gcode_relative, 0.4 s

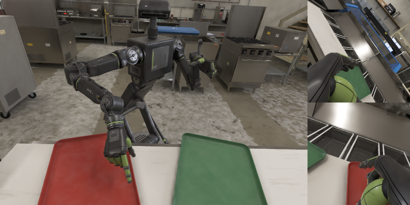R 511 -593 93, 38 13 -92, 65 -75 16, 70, tips 15 -12 123, 21 106 124, 6 40 64, -10 37 59, -19 33 61. L 416 -33 284, 21 -98 -2, -98 -21 6, 96, tips 15 12 123, 21 -106 124, 4 -106 125, -13 -107 122, -28 -104 102. Camera 809 -828 578, -57 63 -52, 72 69 5

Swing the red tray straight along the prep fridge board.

T1 G91 G1 X-14.5 Y8.1 Z-35.7 A7.5 B5.3 C-4.2 S69.9
T1 M100 (little) -0.8 1.8 -2.7
